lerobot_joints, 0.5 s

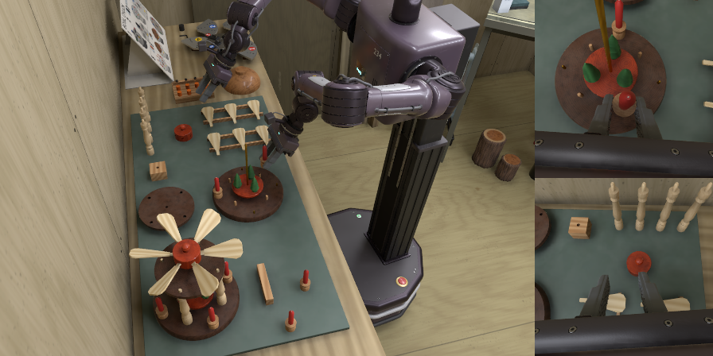R joints 105 68 -105 116 -60 -22 -48, 565 -279 196, 61 1 -79, 1 -100 0, 36. L joints 107 10 -115 118 -72 -29 14, 453 8 119, 57 -2 -82, -5 -100 -1, 26. Torso joints 772. Base. Camera 810 979 1127, -24 -65 -72, -94 35 0
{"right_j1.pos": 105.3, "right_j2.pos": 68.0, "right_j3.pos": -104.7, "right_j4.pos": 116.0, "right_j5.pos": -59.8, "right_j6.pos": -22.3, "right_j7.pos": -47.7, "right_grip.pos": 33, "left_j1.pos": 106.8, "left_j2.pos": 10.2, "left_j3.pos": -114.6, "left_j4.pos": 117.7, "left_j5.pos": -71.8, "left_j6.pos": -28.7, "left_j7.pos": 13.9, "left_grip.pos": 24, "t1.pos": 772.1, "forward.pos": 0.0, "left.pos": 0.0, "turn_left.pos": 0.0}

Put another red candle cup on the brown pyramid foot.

{"right_j1.pos": 105.3, "right_j2.pos": 67.8, "right_j3.pos": -104.8, "right_j4.pos": 116.0, "right_j5.pos": -59.8, "right_j6.pos": -22.4, "right_j7.pos": -47.5, "right_grip.pos": 33, "left_j1.pos": 100.9, "left_j2.pos": -0.4, "left_j3.pos": -117.7, "left_j4.pos": 99.0, "left_j5.pos": -62.2, "left_j6.pos": -28.1, "left_j7.pos": 1.8, "left_grip.pos": 0, "t1.pos": 772.9, "forward.pos": -0.2, "left.pos": 0.0, "turn_left.pos": 0.0}
